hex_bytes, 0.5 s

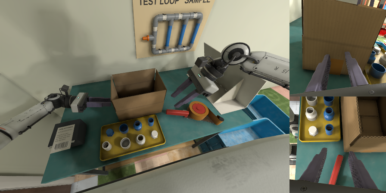R 151 371 287, -49 87 -3, -7 -1 100, 51. L -208 450 335, 96 24 16, 24 -32 -92, 35. Base. Head -14 50. Camera 1338, 0 77 64, 100 0 0

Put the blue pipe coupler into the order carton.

9A568AA396E0641BAB992800800800800800800B9F800800800800800
